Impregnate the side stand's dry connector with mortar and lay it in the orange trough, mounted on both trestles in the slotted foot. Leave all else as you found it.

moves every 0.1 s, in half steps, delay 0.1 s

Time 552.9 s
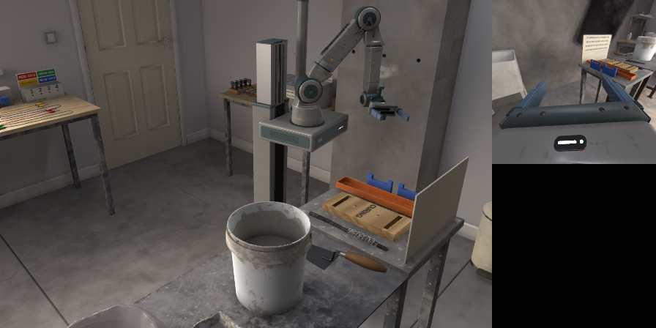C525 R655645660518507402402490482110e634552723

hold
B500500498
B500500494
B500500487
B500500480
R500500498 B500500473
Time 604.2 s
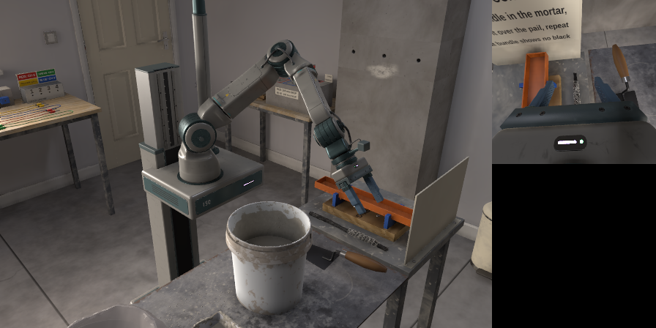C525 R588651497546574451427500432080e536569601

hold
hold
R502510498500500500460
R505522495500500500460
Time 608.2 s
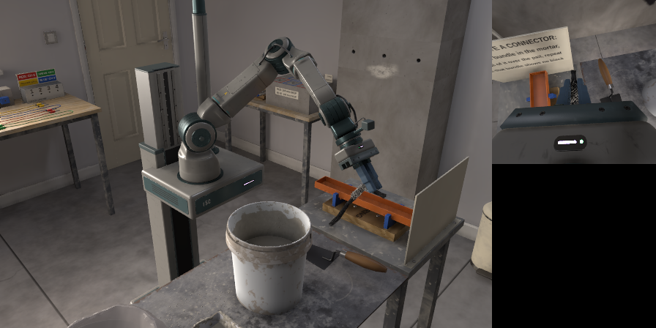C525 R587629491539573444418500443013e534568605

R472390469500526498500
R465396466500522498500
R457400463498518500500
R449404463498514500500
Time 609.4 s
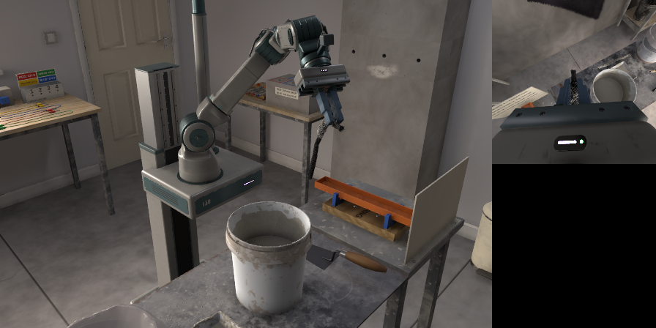C525 R548577466520572433404500472013e525556589

R407490456498522500500
R407496454498524500500
R414498459500524500500
R425498464500522500500
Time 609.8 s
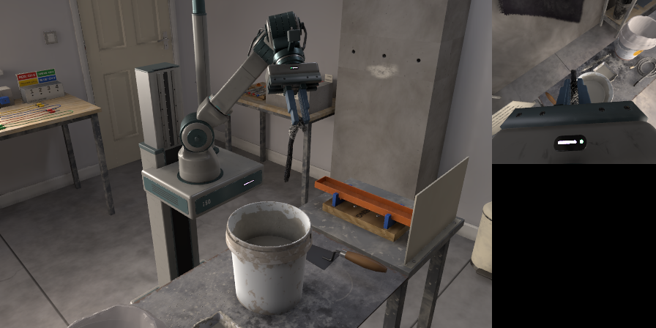C525 R528574457508571430401500489013e524556582

R435498470498518500500
R448498477498514500500
R466498484500510500500
R478498489500508500500
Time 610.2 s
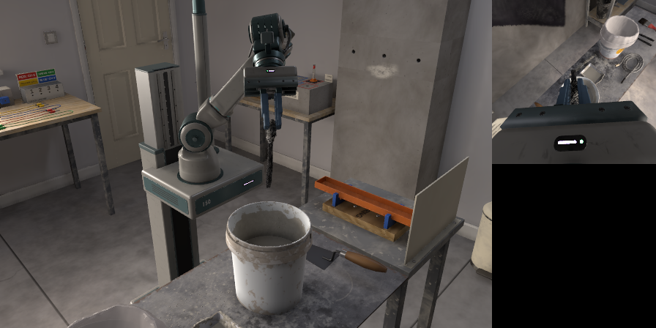C525 R515574451499571429400500501013e524556576

R489500493
hold
hold
R501494492496500501500
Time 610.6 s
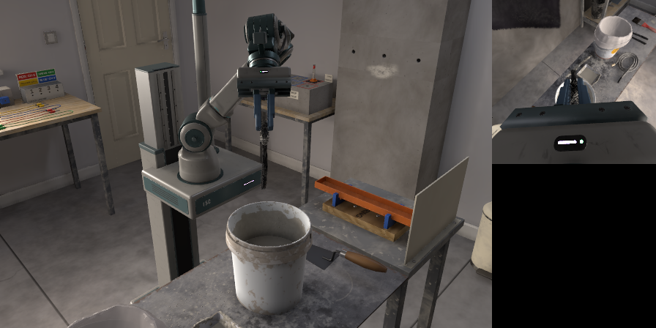C525 R513574450498571429400500504013e525557575

R502488482490500501500
R504484471482500500500
R505486465476500499500
R504508471478500501500
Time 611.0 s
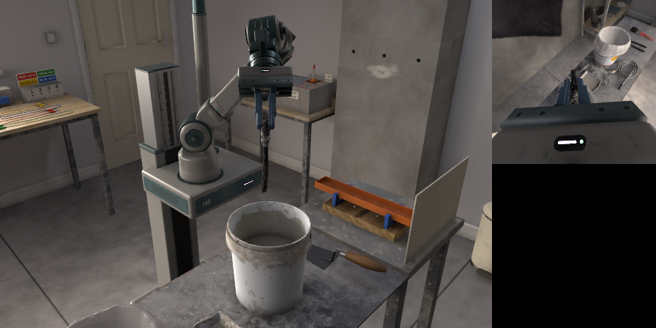C525 R514571444497562421400500503013e526558575

R502534486484500500500
R502556500
R501570510
R502578512
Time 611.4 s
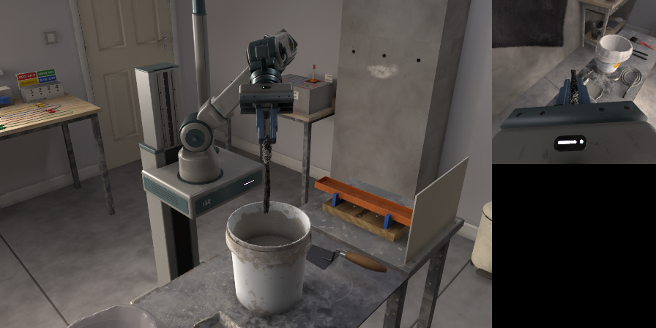C525 R514582443498556417400500503013e528560578

R502576512
R501572508
R500566502
R499556490498500500500
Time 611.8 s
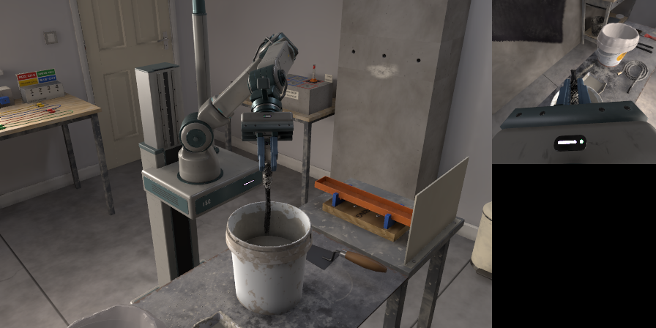C525 R515598445498556417400500503013e529560580

R499546478496500501500
R499538464496500501500
R498534456494500501500
R500534456492500499500
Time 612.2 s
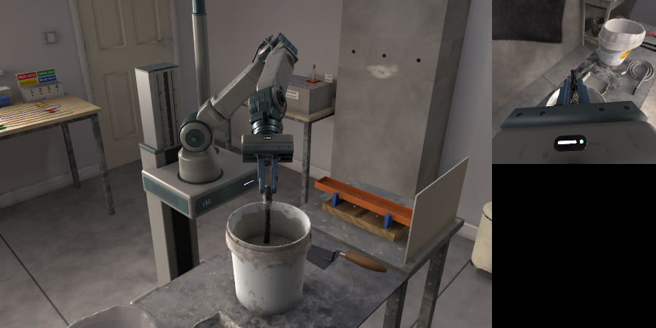C525 R514607438497553415400500503013e528560573

R501536462490500499500
R500538470492500501500e477490463
R499540478496500501500e494506469
R500544486498500500500e525530478
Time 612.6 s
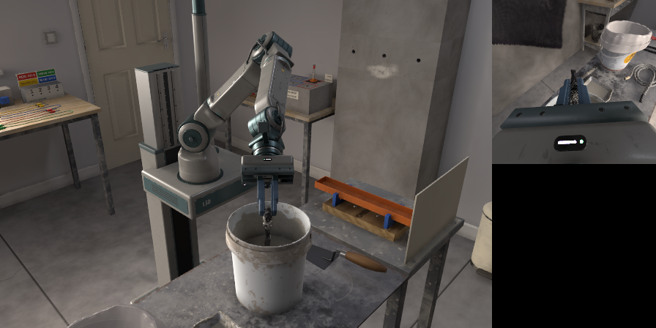C525 R514615430497548412400500503013e524559565

R499546492498500500500e549552487
R499540496e552558495
R500536500e540548497
R500526502e526532499
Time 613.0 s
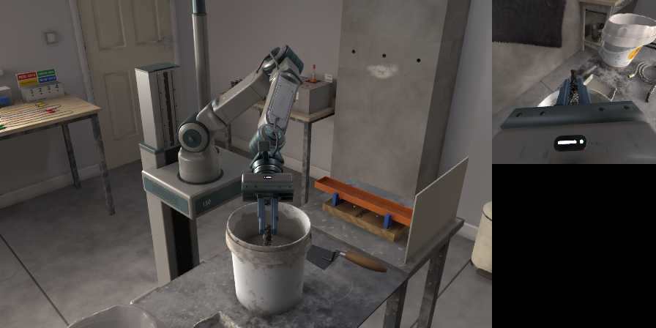C525 R514624429497547412400500503013e533569563

R500516502e516520500
R500508502e506510501
Re502504500
hold
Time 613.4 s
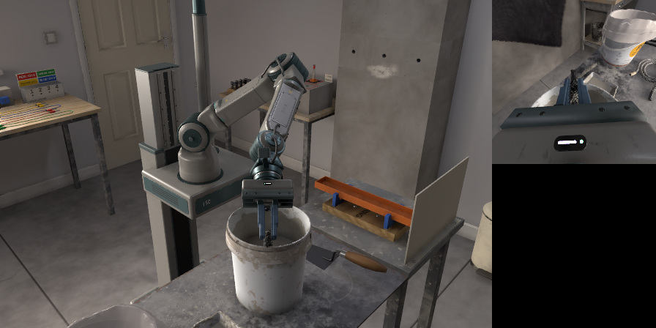C525 R514626430497547412400500503013e535572563

R500500500
hold
hold
hold
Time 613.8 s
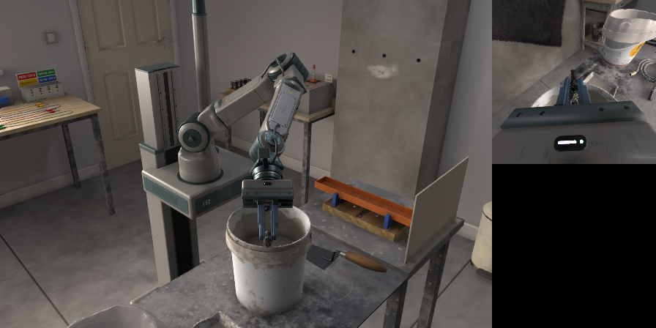C525 R514626430497547412400500503013e535572563

hold
hold
hold
hold
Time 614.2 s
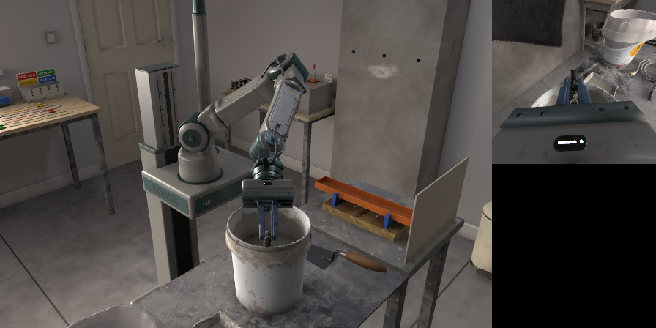C525 R514626430497547412400500503013e535572563

hold
R500500500500500500537
R501498504502500500500
R499496510506500499500
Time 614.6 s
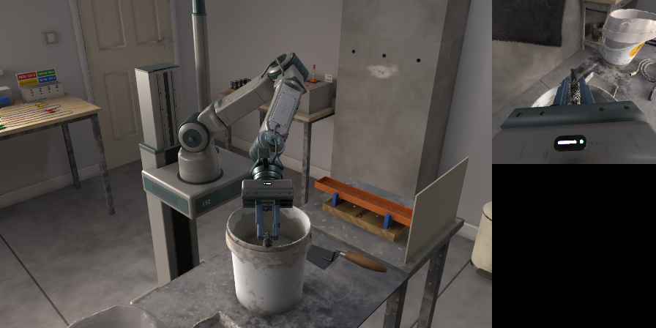C525 R514626430497548412400500503049e535571563

R498492518510500499500
R501488522512500500500e426420502
R503490522514498500500e438438502
R502496518516498500500e478478505
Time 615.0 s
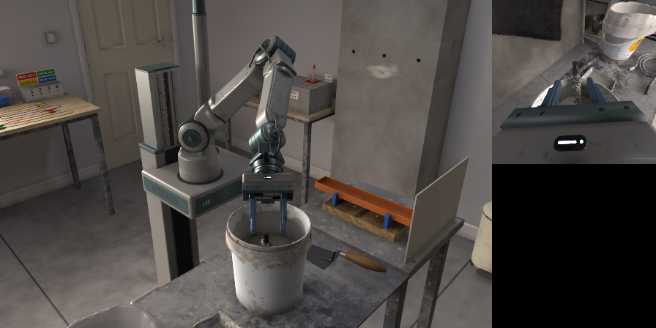C525 R514624434498555417400500503050e522558564

R500508518520500499500e519516508
R501520520528500500500e538536501
R501530522536500499500e533538488
R499538522542500498500e519530473
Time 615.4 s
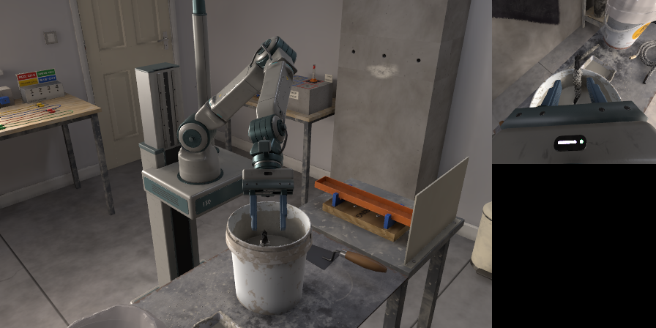C525 R515628439498571429400500503050e528563564

R499540522542500498500e509522464
R499538524542500500500e503518459
R499538526542500500500
R501536524540500499500
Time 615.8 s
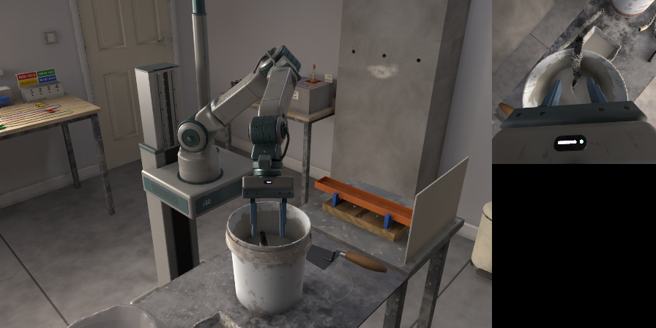C525 R515637444498589455400500504050e528567556

R501532520536500499500
R500524516528500498500
R499514510518500500500
R501506506
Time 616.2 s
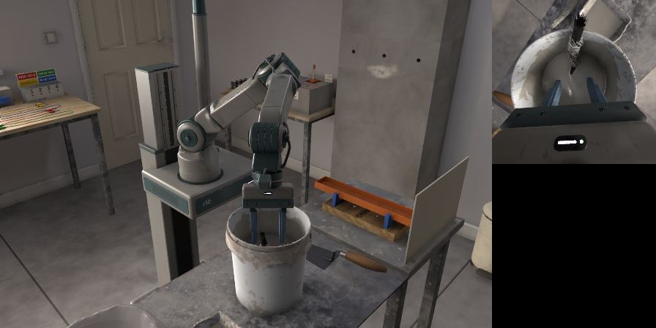C525 R514642447499597475400500504050e527570548

R500502502502500500500
hold
hold
hold
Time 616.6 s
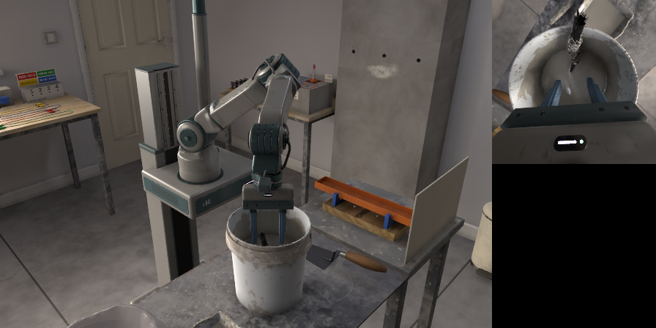C525 R514642448499597476400500504050e527570548

hold
hold
hold
hold
